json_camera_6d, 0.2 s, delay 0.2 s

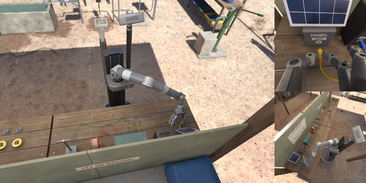R 429 331 1666, -1 99 14, -99 1 -12, 8, tips 0 -16 175, 30 94 176, 0 14 177, -30 94 176. Camera 1554, 6 -62 -79
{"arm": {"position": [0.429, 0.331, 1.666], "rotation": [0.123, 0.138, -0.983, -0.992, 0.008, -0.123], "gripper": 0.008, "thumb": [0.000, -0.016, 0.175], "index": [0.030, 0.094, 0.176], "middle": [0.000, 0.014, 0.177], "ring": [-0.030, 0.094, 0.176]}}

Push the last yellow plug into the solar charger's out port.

{"arm": {"position": [0.428, 0.333, 1.664], "rotation": [0.124, 0.135, -0.983, -0.992, 0.016, -0.123], "gripper": 0.000, "thumb": [0.000, -0.003, 0.169], "index": [0.030, 0.088, 0.178], "middle": [0.000, -0.009, 0.166], "ring": [-0.030, 0.087, 0.179]}}
